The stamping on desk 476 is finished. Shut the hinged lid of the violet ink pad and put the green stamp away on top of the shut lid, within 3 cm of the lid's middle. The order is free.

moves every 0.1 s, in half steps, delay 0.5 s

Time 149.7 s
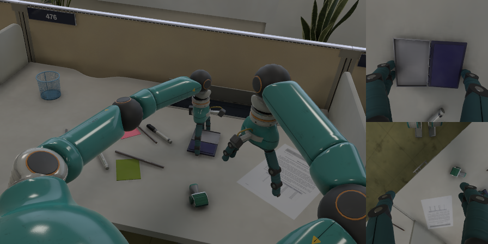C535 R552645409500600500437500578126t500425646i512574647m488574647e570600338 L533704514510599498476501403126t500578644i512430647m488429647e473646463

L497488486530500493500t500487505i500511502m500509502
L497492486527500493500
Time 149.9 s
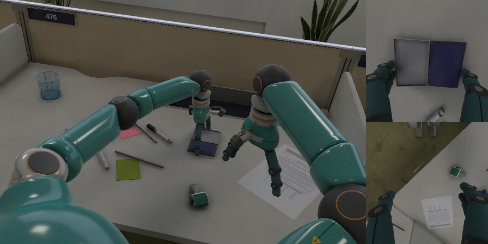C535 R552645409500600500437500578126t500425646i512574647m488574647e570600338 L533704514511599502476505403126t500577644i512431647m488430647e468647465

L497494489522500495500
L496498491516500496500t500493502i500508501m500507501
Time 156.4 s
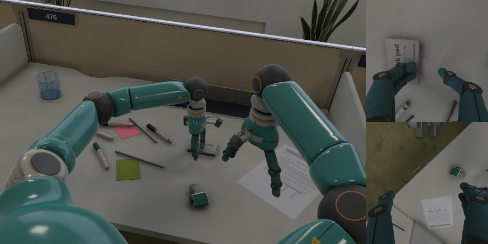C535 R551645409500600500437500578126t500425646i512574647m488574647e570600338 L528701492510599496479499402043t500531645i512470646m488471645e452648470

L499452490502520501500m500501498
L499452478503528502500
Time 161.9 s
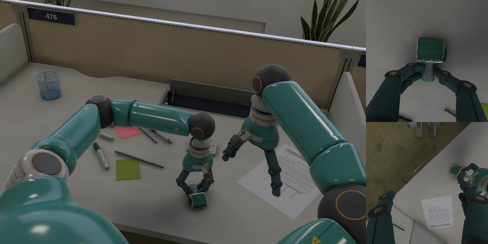C535 R552645409500600500437500578126t500425646i512574647m488574647e570600338 L525703449500600500404500471018t500521645i512488646m488482646e453650470

L500456507500498500500i500508497m500508497
L500434519500494500500t500490497
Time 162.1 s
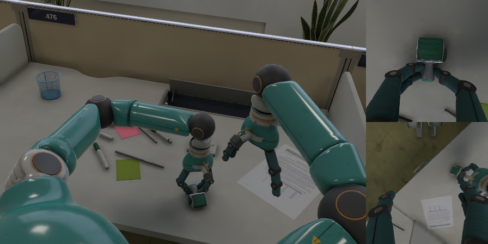C535 R552645409500600500437500578126t500425646i512574647m488574647e570600338 L525704449500600500404500471018t500521645i512488646m488482646e453650470

L502434543500490500500m500509497
L502454574500484500500t500489496i500509496
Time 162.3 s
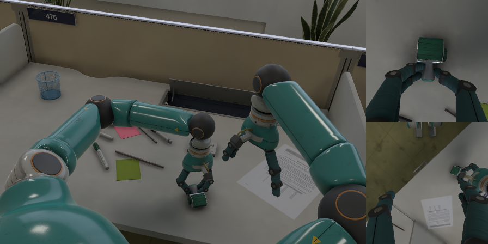C535 R552645409500600500437500578126t500425646i512574647m488574647e570600338 L525703449500600500404500471018t500521645i512489646m488482646e453650470

L505476596500482500500t500488496m500510497
L504490605500482500500
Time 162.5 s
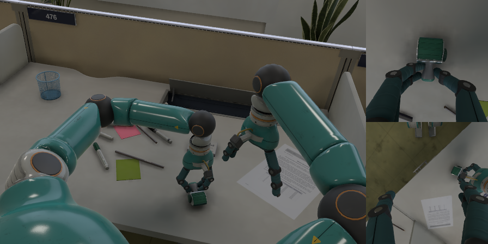C535 R552645409500600500437500578126t500425646i512574647m488574647e570600338 L525700449500600500404500471018t500521645i512489646m488482646e453650470

L503498607500482500500
L505500608500482500500
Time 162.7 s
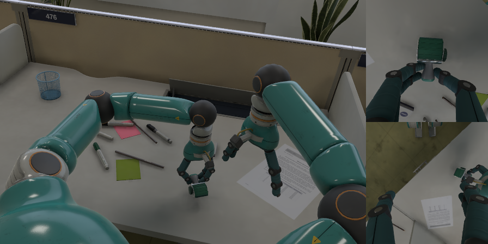C535 R552645409500600500437500578126t500425646i512574647m488574647e570600338 L525693452500600500405500468018t500521645i512489646m488483646e453646470

L506500606500482500500
L507502605501482498500
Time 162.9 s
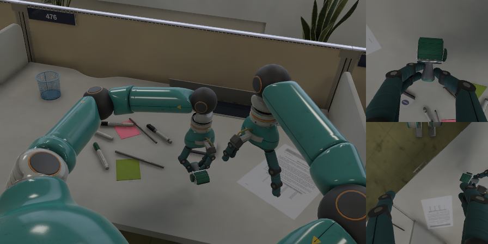C535 R552645409500600500437500578126t500425646i512574647m488574647e570600338 L525689461500600500408500462017t500520645i512489646m488483646e452644470

L506510599503484499500
L506524587502488501500
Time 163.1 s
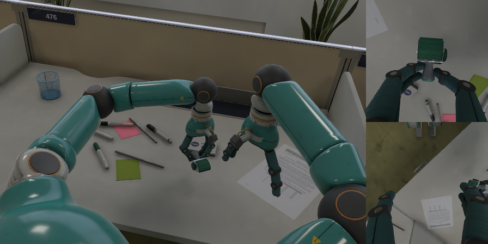C535 R552645409500600500437500578126t500425646i512574647m488574647e570600338 L526688473500600499410499456017t500520645i512489646m488483646e452643471

L504534563502492501500
L503536534
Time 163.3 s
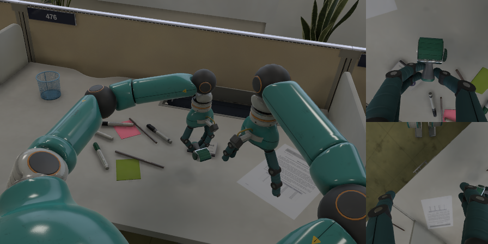C535 R552645409500600500437500578126t500425646i512574647m488574647e570600338 L526688485500600499414499449017t500520645i512489646m488483646e454642470

L502526513
L502512504501500498500
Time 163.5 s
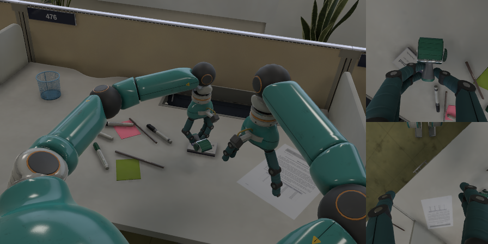C535 R552645409500600500437500578126t500425646i512574647m488574647e570600338 L527688496500600499417499444017t500520645i512489646m488483646e457641469

hold
hold
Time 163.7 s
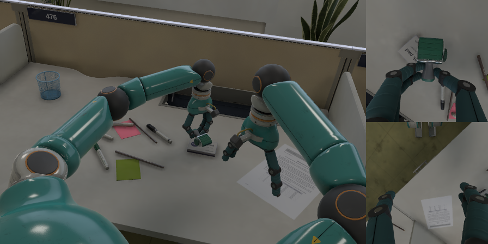C535 R552645409500600500437500578126t500425646i512574647m488574647e570600338 L527691505499600499420499440017t500520645i512489646m488483646e463641468

hold
L500506500
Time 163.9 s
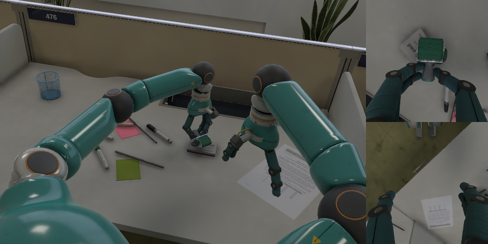C535 R552645409500600500437500578126t500425646i512574647m488574647e570600338 L527695508499600499420499440017t500520645i512489646m488483646e466642466

L500512500
L500514500
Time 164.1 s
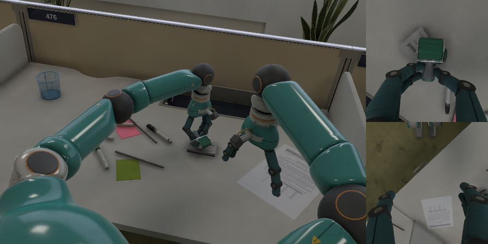C535 R552645409500600500437500578126t500425646i512574647m488574647e570600338 L528696508500600500420500440017t500520645i512489646m488483646e466643466

L500512500
L500512500
L500512500
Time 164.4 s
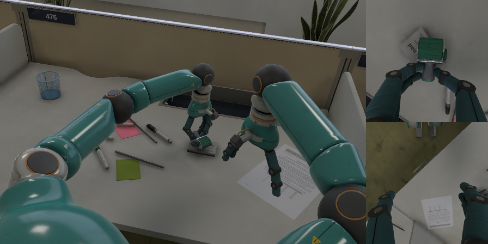C535 R552645409500600500437500578126t500425646i512574647m488574647e570600338 L528696508500600500420500440017t500520645i512489646m488483646e466643466

hold
hold
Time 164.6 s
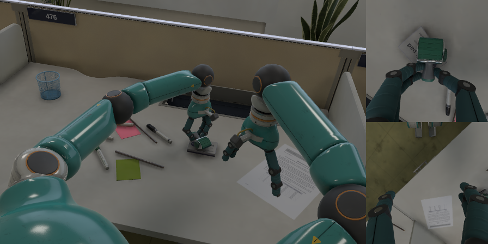C535 R552645409500600500437500578126t500425646i512574647m488574647e570600338 L528697508500600500420500440017t500520645i512489646m488483646e466644466

hold
L501502498t500494498i500504498m500505498
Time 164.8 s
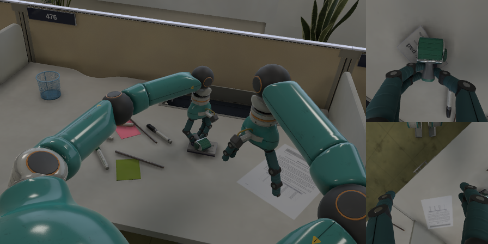C535 R552645409500600500437500578126t500425646i512574647m488574647e570600338 L528699508500600500420500440017t500520645i512489646m488483646e466644466

Lt500499500i500501500m500501500
Lt500502500i500499500m500498500
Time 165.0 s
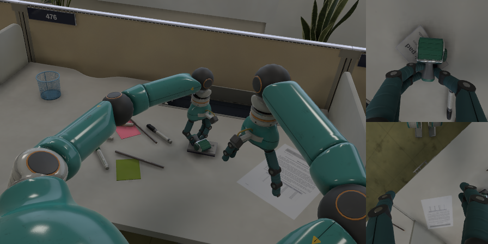C535 R552645409500600500437500578126t500425646i512574647m488574647e570600338 L528700508500600500420500440017t500520645i512489646m488483646e466645466

Lt500503500i500497500m500497500
Lt500504500i500496500m500496500
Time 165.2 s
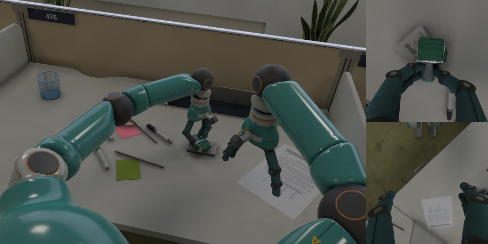C535 R552645409500600500437500578126t500425646i512574647m488574647e570600338 L528700508500600500420500440017t500520645i512489646m488483646e466645466

Lt500508500i500487500m500492500
Li500485500m500491500
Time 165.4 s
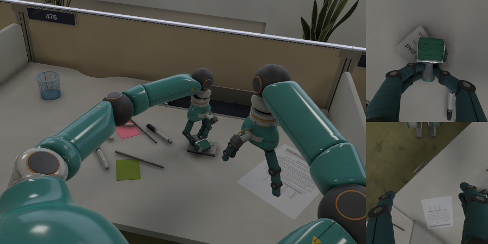C535 R552645409500600500437500578126t500425646i512574647m488574647e570600338 L528700508500600500420500440017t500521645i512489646m488483646e466645466

Lt500504500
hold
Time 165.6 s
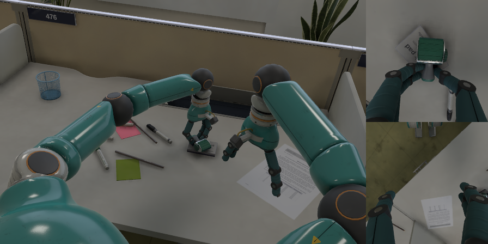C535 R552645409500600500437500578126t500425646i512574647m488574647e570600338 L528700508500600500420500440020t500522645i512488646m488482646e466645466

hold
L498492499
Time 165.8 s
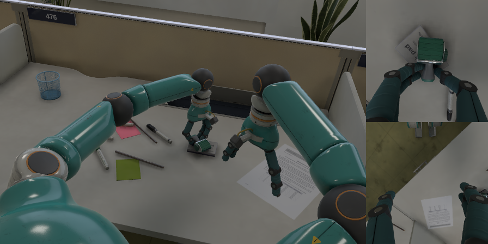C535 R552645409500600500437500578126t500425646i512574647m488574647e570600338 L528700508500600500420500440024t500524645i512486646m488480646e466645466

L498482499
L498466496
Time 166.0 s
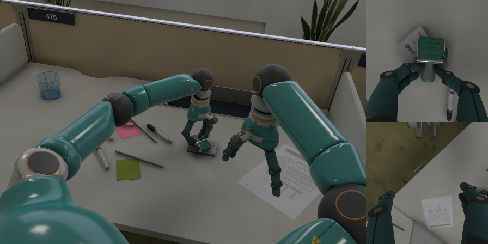C535 R552645409500600500437500578126t500425646i512574647m488574647e570600338 L528700508500600500420500440035t500529645i512478646m488475646e466645466

L496448488
L489434475
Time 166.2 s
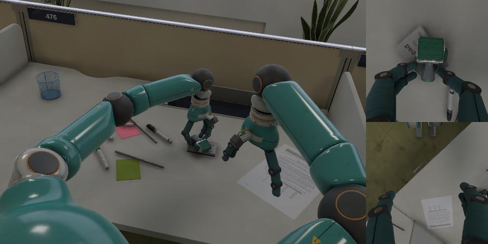C535 R552645409500600500437500578126t500425646i512574647m488574647e570600338 L528700508500600500420500440041t500530645i512472646m488471646e466645466

L483430459
L476436451
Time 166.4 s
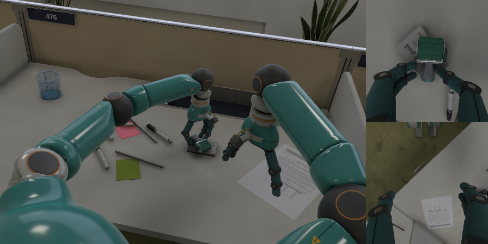C535 R552645409500600500437500578126t500425646i512574647m488574647e570600338 L528700508500600500420500440042t500530645i512472646m488471646e466645466

L475450448
L480466455500500500500
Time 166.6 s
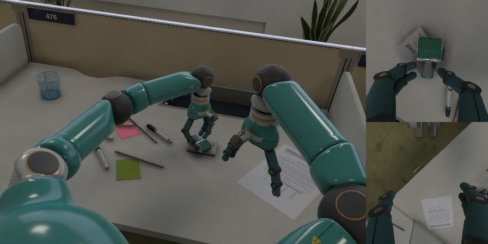C535 R552645409500600500437500578126t500425646i512574647m488574647e570600338 L527697508500600500420500440042t500530645i512471646m488471646e465643467

L487478467
L493488481
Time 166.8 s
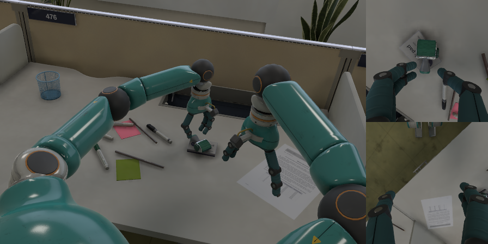C535 R552645409500600500437500578126t500425646i512574647m488574647e570600338 L527689505500600500420500440042t500530645i512471646m488471646e462641468

L495496492
hold
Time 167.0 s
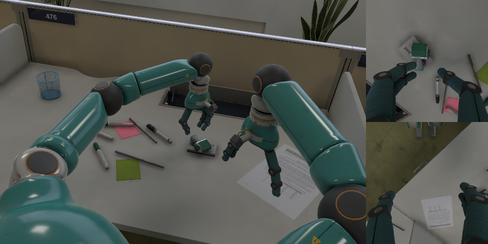C535 R552645409500600500437500578126t500425646i512574647m488574647e570600338 L524682500500600500420500440042t500530645i512471646m488471646e457638469

hold
hold
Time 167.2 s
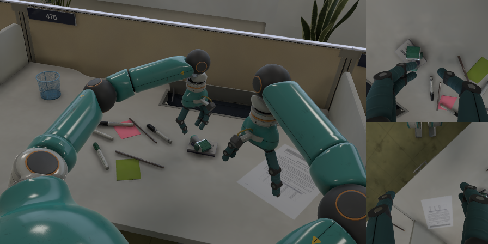C535 R552645409500600500437500578126t500425646i512574647m488574647e570600338 L522678495500600500420501440042t500530645i512471646m488471646e453637470

hold
hold
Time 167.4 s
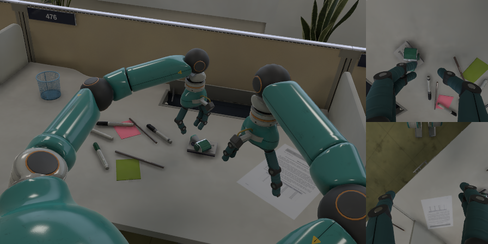C535 R552645409500600500437500578126t500425646i512574647m488574647e570600338 L521677492500600500420501440042t500530645i512471646m488471646e451636471

hold
hold
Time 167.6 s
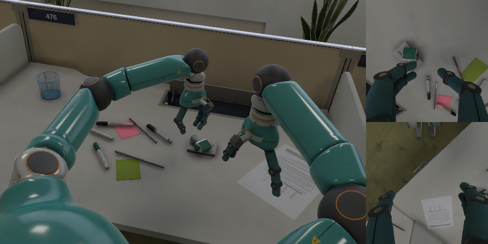C535 R552645409500600500437500578126t500425646i512574647m488574647e570600338 L521677492500600500420500440042t500530645i512471646m488471646e451636471

hold
hold
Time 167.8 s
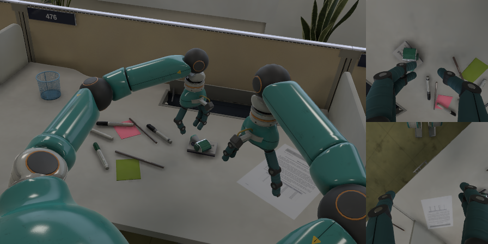C535 R552645409500600500437500578126t500425646i512574647m488574647e570600338 L521677492500600500420500440042t500530645i512471646m488471646e451636471

hold
hold
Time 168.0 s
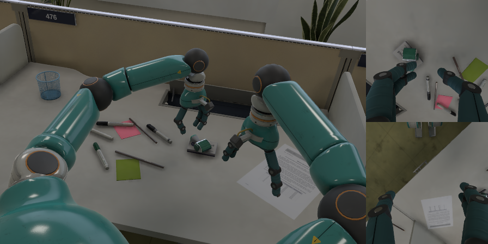C535 R552645409500600500437500578126t500425646i512574647m488574647e570600338 L521677492500600500420500440042t500530645i512471646m488471646e451636471

hold
hold
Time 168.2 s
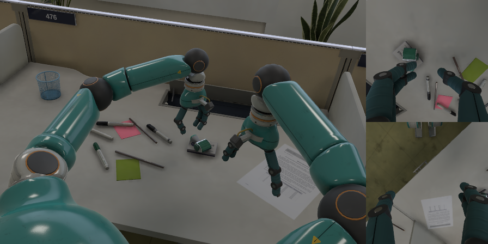C535 R552645409500600500437500578126t500425646i512574647m488574647e570600338 L521677492500600500420500440042t500530645i512471646m488471646e451636471

done
